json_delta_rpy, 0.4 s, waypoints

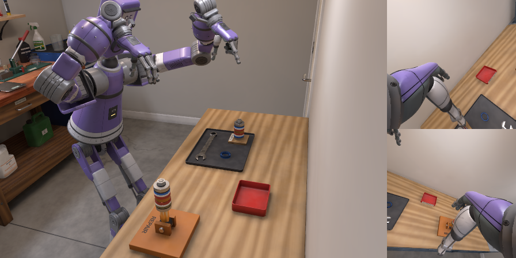R 442 -138 459, 0 0 -100, 100 0 0, 96, tips 15 -12 123, 21 105 124, 4 106 125, -13 106 122. L 560 192 457, 0 0 -100, -100 0 0, 72, tips 15 12 123, 15 -105 124, 6 -43 75, -10 -40 66. Base. Camera 1219 -839 775, -56 69 -45, 79 61 -4

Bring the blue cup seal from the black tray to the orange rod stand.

{"right": {"position": {"x": 21.2, "y": 51.8, "z": -63.6}, "rotation": {"roll": -0.2, "pitch": 0.1, "yaw": 3.3}, "grip": 0.72, "thumb": {"thumb_x": 0.2, "thumb_y": 16.7, "thumb_z": 1.7}, "index": {"index_x": -0.1, "index_y": -16.3, "index_z": 1.3}, "middle": {"middle_x": 0.0, "middle_y": -15.6, "middle_z": 0.0}, "ring": {"ring_x": 0.1, "ring_y": -16.9, "ring_z": 0.0}}, "left": {"position": {"x": 0.1, "y": 0.1, "z": -0.1}, "thumb": {"thumb_x": -0.1, "thumb_y": -0.3, "thumb_z": 0.1}, "index": {"index_x": -0.1, "index_y": -0.3, "index_z": 0.5}, "middle": {"middle_x": 0.7, "middle_y": -0.4, "middle_z": 0.4}, "ring": {"ring_x": 0.3, "ring_y": -0.1, "ring_z": 0.7}}}
